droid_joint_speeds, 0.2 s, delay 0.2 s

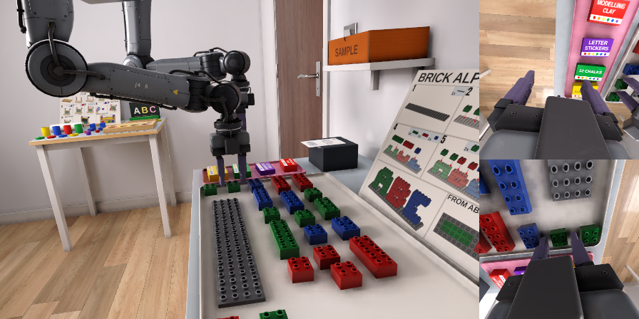R joints -14 0 -33 93 39 -79 72, 287 -87 796, 0 0 -100, -98 -20 0, 44. L joints -15 6 -21 110 3 -94 19, 320 140 881, 0 0 -100, 0 -100 0, 94. Torso joints 587. Base. Camera 323 -821 1062, -2 96 -28, 100 0 -7

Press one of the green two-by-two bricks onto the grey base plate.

[-0.01, -0.02, 0.02, -0.03, -0.02, 0.04, 0.00, 0.53, 0.00, 0.00, 0.00, 0.00, 0.00, 0.00, 0.00, 0.00, 0.000, 0.000, 0.000, 0.00]
